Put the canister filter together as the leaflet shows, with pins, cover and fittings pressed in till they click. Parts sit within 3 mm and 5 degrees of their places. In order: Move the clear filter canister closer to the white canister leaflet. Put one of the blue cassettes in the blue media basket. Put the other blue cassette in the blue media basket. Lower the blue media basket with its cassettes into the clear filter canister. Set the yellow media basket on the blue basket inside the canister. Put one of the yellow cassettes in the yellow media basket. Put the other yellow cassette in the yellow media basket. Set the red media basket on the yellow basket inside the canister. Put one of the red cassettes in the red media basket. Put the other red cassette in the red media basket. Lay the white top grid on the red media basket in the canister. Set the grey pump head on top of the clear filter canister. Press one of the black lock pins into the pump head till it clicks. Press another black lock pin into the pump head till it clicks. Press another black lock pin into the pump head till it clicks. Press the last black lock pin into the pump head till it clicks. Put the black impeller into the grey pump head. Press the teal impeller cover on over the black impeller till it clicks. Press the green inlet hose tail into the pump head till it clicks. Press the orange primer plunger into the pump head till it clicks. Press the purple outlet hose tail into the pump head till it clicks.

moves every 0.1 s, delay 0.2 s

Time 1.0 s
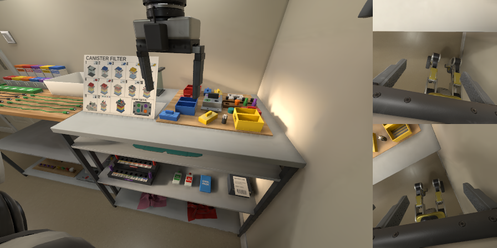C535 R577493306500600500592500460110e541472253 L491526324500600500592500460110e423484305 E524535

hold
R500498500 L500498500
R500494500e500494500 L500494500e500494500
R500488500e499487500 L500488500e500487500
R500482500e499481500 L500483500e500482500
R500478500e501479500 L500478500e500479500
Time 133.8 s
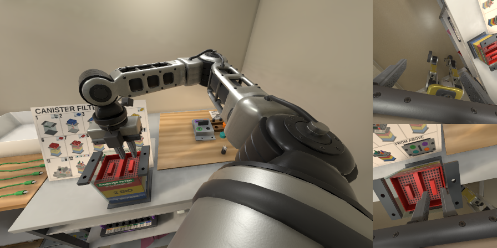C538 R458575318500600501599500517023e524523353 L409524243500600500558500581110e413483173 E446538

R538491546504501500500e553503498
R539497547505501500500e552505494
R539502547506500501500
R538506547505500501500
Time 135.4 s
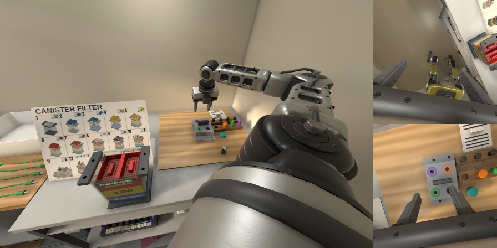C538 R524587398495596529599500515058e581534335 L409524243500600500558500581110e413483172 E446538

R534523544506500500500
R533524544506500501500
R533526543505500501500
R531527541505501501500
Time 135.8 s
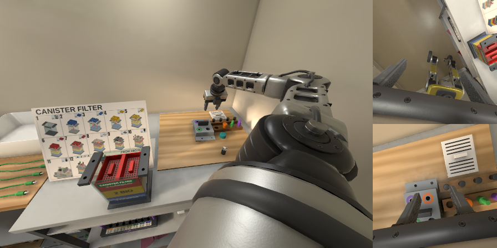C538 R540597417495593536599499514058e578534337 L409524243500600500558500581110e413483172 E446538

R527527536504501501500
R522525530503500501500
R513519521503500501500
R505514511
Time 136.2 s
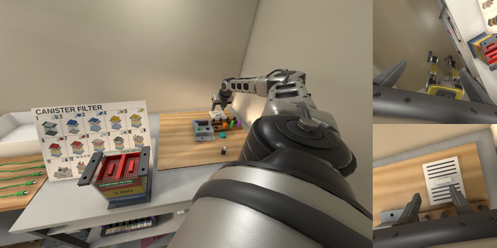C538 R554609434494591541599500514058e566536345 L409524243500600500558500581110e413483172 E446538

R500508504
hold
hold
hold
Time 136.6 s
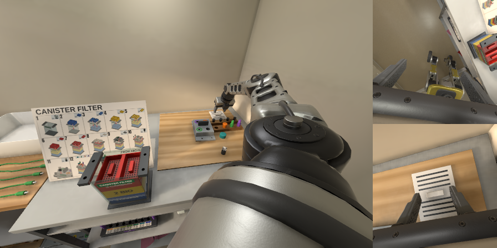C538 R556614438494590543599500514058e561538347 L409524243500600500558500581110e413483172 E446538

hold
hold
R499500500
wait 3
R500503500
R500507500
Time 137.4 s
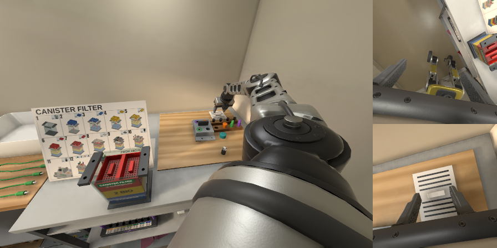C538 R556614438494590543599500514058e561538347 L409524243500600500558500581110e413483172 E446538

R500512500
R500514500
R500512499500501499500
R500508499500501499471
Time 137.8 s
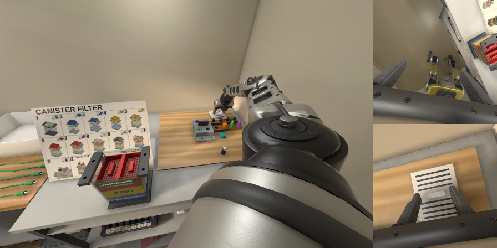C538 R556619438494590543599500514058e558541348 L409524243500600500558500581110e413483172 E446538

R500504500500500500500
hold
hold
R500500500
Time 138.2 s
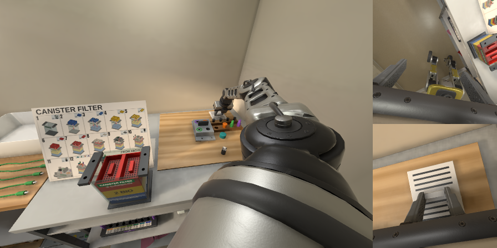C538 R556621438495590543599500513039e557542348 L409525243500600500558500581110e413483173 E446538

R500495500
R499487499
R496475494500498500500
R491466487500495500500
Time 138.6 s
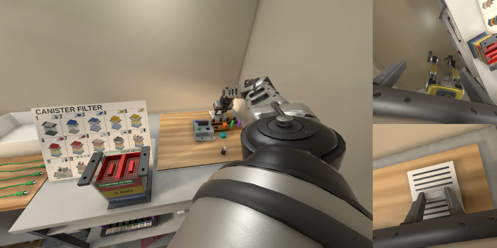C538 R556618438494590543599500513039e559540348 L409524243500600500558500581110e413483172 E446538

R483462476499490501500
R476462468500487500500
R472464463500485500500e536503471
R470467460500484500500e529506474
